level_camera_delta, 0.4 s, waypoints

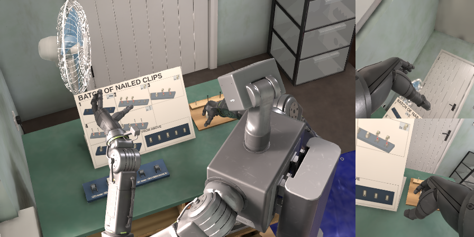R 42 1447 1384, -45 89 -5, -10 0 100, 30, tips 12 10 105, 12 68 106, 5 36 62, -9 34 56, -18 33 50. L -228 1024 1064, 25 5 97, 89 38 -25, 81, tips 13 10 103, 18 -89 104, 3 -89 105, -11 -90 102, -24 -88 86. Base. Camera 1550, -3 72 69, 100 4 0

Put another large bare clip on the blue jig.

R556518609500508503501i500500500m500500500l500500500 L500500500 B500500500
